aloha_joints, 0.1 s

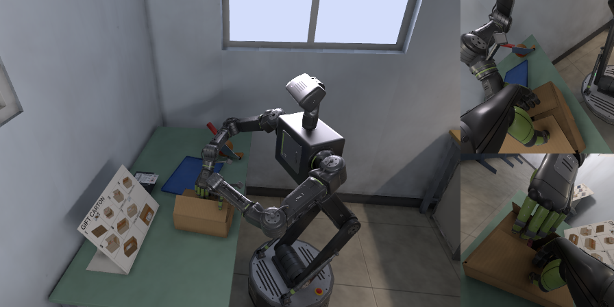R joints 49 53 -60 113 66 -57 2, 449 -151 119, 0 1 -100, 63 77 1, 16, tips 15 31 124, 21 62 125, 4 62 125, -12 63 122, -27 65 109. L joints 72 18 -77 88 97 -71 -49, 416 -47 158, 2 3 -100, 38 93 3, 56, tips 14 -8 124, 21 -79 125, 4 -79 125, -12 -80 122, -28 -82 110. Torso joints 425. Base. Camera 745 988 1177, -28 -77 -57, -94 35 -1
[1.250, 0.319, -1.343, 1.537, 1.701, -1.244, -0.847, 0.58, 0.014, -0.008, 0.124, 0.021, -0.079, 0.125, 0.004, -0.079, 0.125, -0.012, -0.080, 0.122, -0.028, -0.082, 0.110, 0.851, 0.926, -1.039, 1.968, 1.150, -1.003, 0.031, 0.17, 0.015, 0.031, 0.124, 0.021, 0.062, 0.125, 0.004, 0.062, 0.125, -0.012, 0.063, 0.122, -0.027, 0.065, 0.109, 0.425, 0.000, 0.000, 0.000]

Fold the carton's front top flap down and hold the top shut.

[1.177, 0.319, -1.345, 1.519, 1.706, -1.179, -0.906, 0.38, 0.016, -0.020, 0.124, 0.021, -0.079, 0.125, 0.004, -0.079, 0.125, -0.012, -0.080, 0.122, -0.028, -0.082, 0.110, 0.829, 0.925, -1.047, 1.954, 1.136, -0.973, 0.019, 0.02, 0.015, 0.038, 0.123, 0.021, 0.063, 0.126, 0.004, 0.062, 0.125, -0.012, 0.063, 0.122, -0.027, 0.065, 0.109, 0.426, 0.000, 0.000, 0.000]
